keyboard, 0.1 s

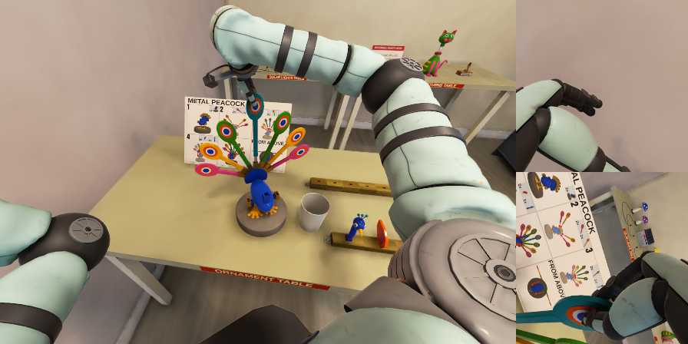R -12 225 525, 32 94 10, -17 -5 98, 2, tips 13 30 104, 18 43 106, 3 45 105. L -590 78 70, -69 20 69, 67 -17 72, 81, tips 13 10 103, 18 -89 104, 3 -89 105. Base. Head -28 43. Camera 648, 0 68 73, 100 0 0

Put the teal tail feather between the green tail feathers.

R> f3 x2
